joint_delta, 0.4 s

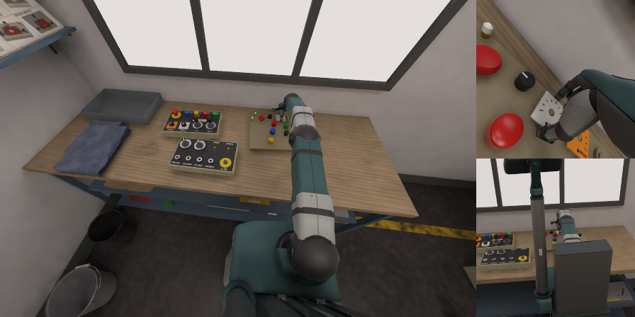R joints 3 77 34 33 -7, 857 -26 37, 0 -7 -100, 100 5 0, 36, tips 15 11 124, 15 81 126, 6 44 71. Torso joints 607. Base. Camera 12 179 747, 57 5 -82, 9 -100 0

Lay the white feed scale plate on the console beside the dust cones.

R501489505506508485t501506500i500494500m500500496 B500500500
